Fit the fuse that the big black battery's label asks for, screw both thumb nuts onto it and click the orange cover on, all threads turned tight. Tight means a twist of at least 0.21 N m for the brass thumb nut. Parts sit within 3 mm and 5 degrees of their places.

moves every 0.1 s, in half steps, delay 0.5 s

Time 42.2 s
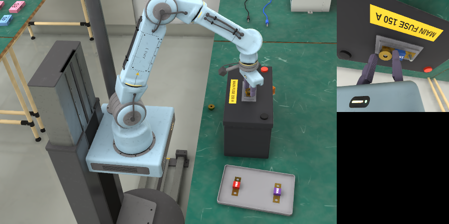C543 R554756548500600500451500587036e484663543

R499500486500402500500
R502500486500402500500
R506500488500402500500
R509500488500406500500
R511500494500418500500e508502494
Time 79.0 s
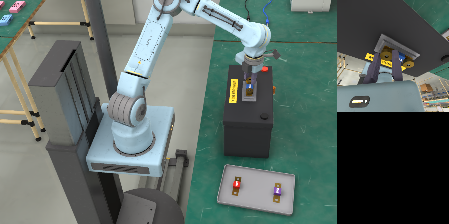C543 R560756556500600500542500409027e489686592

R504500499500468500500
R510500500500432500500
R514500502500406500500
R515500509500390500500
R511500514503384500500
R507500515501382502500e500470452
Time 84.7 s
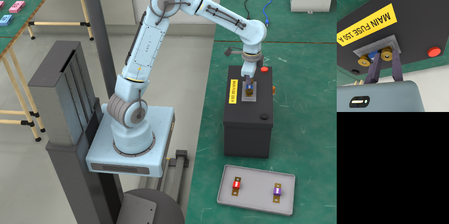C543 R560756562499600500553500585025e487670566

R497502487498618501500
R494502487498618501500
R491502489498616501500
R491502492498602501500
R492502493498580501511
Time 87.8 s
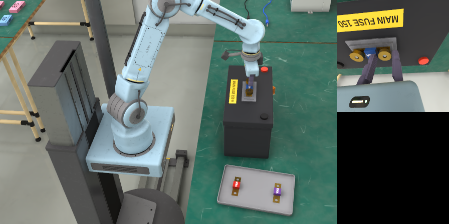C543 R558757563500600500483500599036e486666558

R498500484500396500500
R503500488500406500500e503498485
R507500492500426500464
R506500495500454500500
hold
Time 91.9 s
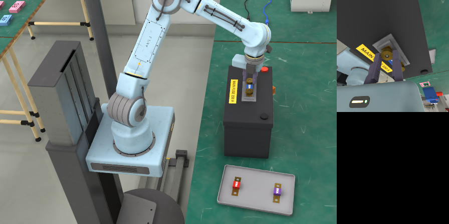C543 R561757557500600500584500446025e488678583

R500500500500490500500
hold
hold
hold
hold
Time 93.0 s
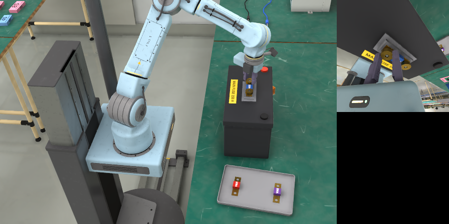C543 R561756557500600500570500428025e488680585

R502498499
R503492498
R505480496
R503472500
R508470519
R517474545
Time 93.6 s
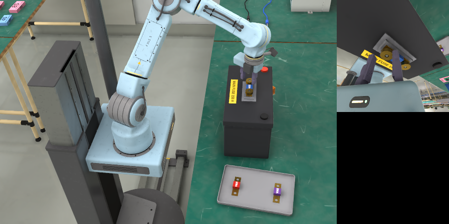C543 R561756557500600500570500429039e488680585

R528488572
R534502588500500500517
R537512596
R536520594500496500500
R536530591497474502500
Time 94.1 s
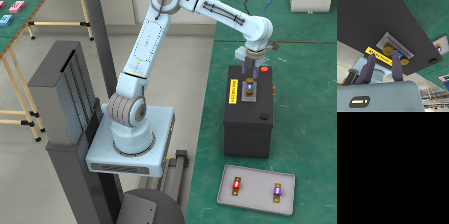C543 R563750559500600500570500429039e487679584

R534540585494450505500
R532550579489432506500
R530560573487420506500
R528568565487416503500e528554526
R526576556486416501500
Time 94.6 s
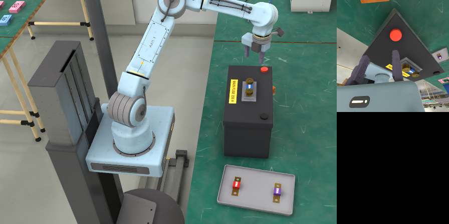C543 R573753586498600498576500435056e493690594

R521584550486416498500
R519586541486418496500
R517586535488426494500
R515580529491438495500
R510562520495460497500
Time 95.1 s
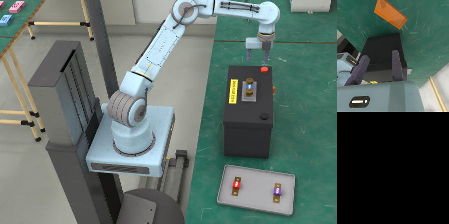C543 R581771605500599485600500503056e502704600

R506540513498484497500
R502520506
R500506503500500500500
hold
hold
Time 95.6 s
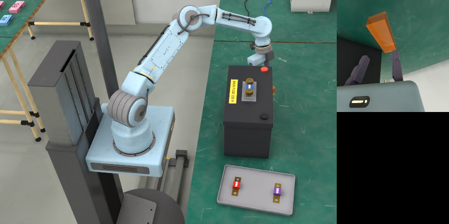C543 R586792614515597479580501560056e504714605

hold
hold
hold
R501510494505502503500
R504520489509502505500
R507536487511502507500
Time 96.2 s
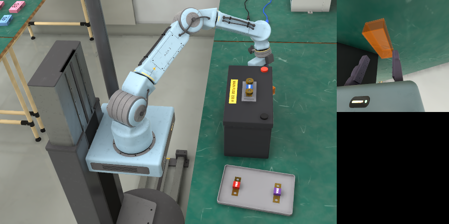C543 R586795614516597479579500562056e504716606

R504546489508502507500
R502542493
R500530497501500502491
R496514498
R495504497
hold
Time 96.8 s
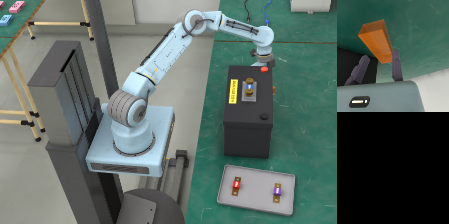C543 R587802612511598486580500560056e509718603

hold
R500500500500500500460
R499500498500500500460
R499500498500500500460
R500500500500500500490
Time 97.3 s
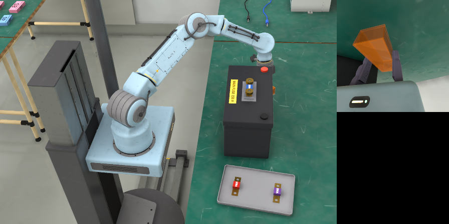C543 R586806611510599486580500560047e509719603

R500500500500500500490
R500500500500500500490
hold
hold
hold
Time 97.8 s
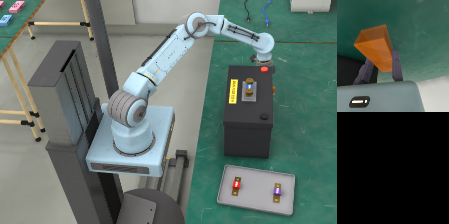C543 R586806611510599486580500560041e509719603

hold
R500484500
R500464500
R500440500500502500500
R501420502500506500500
R500404503500512500500
R500398503500518500500e484468492
R500396500500524500500
R499396498500526500500
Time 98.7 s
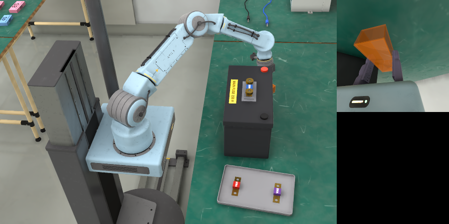C543 R586801611510599486580500560041e508715602

R495398491500524500500
R492400481500524500500
R487408464500524500500
R482414451500526500500
R474432434501526502500
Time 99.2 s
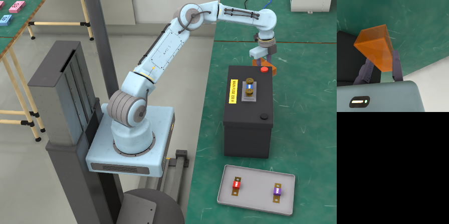C543 R586774612508599485589500547041e504706599

R470452419500524503500
R467472409498524501500
R464488406500524500500e464458480
R463504404500524500500
R465514403498526501500
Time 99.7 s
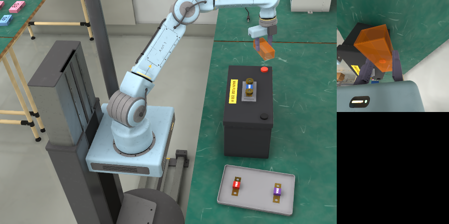C543 R582748603505599484597499524041e499693592

R465518403498526501500
R465518403500524500500
R468516411500518500500
R470516419500512500500
R479512440
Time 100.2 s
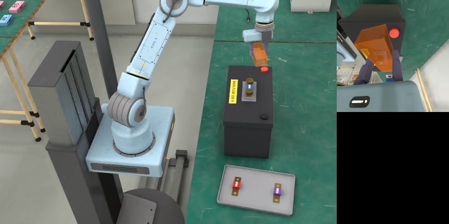C543 R573744577500599484600500501041e491682585

R485508458498502501500
R494504482
hold
R500500500
hold
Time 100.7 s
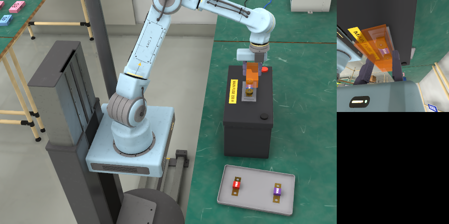C543 R564749553498599484599500484041e488676578

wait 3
R498502501
R498506504502502499500
R498508504
R498510501
R500510500
R500510500
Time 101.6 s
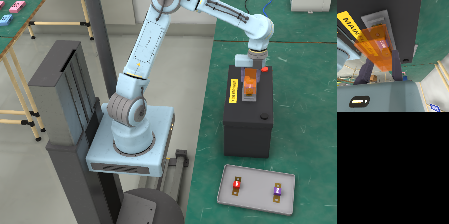C543 R562750550497599483599500484041e488675578

R500510500
R500510500
R500510500
R500510500
R500510500
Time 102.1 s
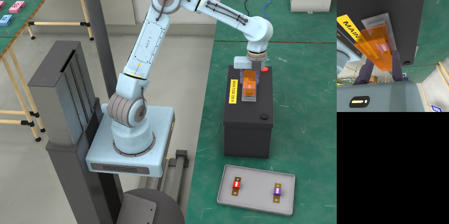C543 R562752550497599484599500483041e488676579

R500510500
R500510500
R500510500
R499510498
R499510498
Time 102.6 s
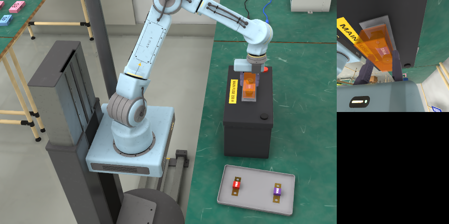C543 R562755550497599484599500483041e489677579

R499514498
R499518498
R499522498
R499526498
R499528498
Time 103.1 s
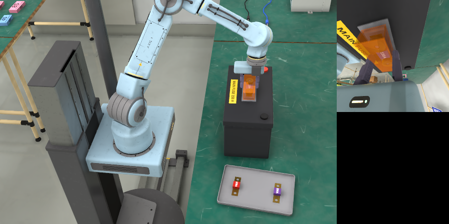C543 R562757550497599484599500483041e490677580

R502502499500500500500
hold
R500500497
hold
hold
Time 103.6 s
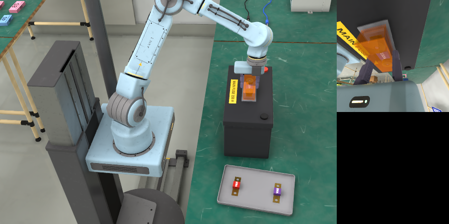C543 R562757551497599484599500483041e491678580

hold
R498500497
R499498498
hold
R499496498
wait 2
R500500500
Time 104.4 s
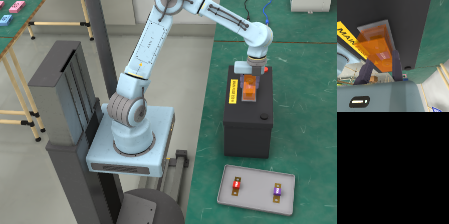C543 R562757551497599484599500483041e490678580

hold
hold
hold
R500500500500500500515
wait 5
R502496499
R503490498
R503478498
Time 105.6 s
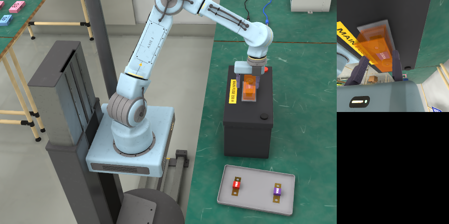C543 R562757550497599484599500483056e490678580

R502468499
R500456500
R499446498
R490436497
R476432496
R459438494
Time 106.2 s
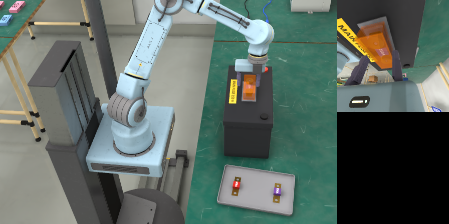C543 R563753550497599484598500483056e489676578

R447450491
R453466492
R471482495500500500500
R487492500
R494498499
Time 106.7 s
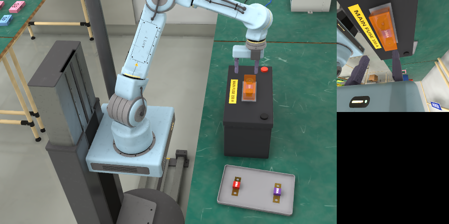C543 R558736549497599484599500483056e481669573

hold
hold
hold
hold
hold
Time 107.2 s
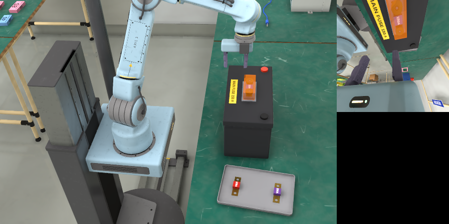C543 R550731548497599484599500483056e472664568

hold
hold
hold
hold
hold
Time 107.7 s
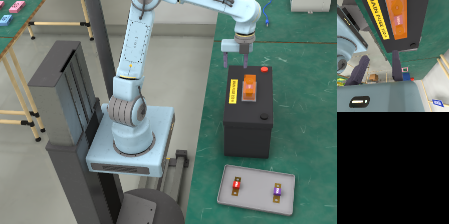C543 R550731548497599484599500483056e472665568

hold
hold
hold
